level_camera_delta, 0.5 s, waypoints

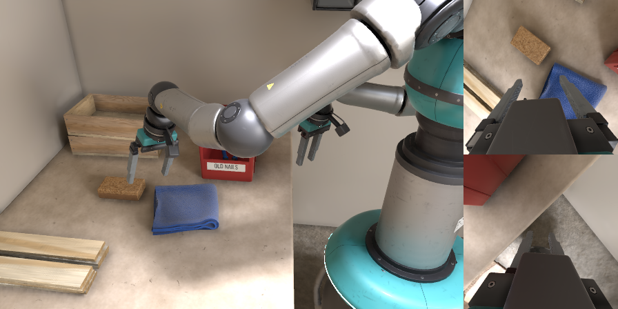R 205 595 917, -9 99 14, 83 0 56, 33. L -205 545 773, -30 94 15, 80 16 58, 80. Camera 647, 0 54 84, 100 0 0

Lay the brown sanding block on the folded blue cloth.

R500500500 L489522527533449520500
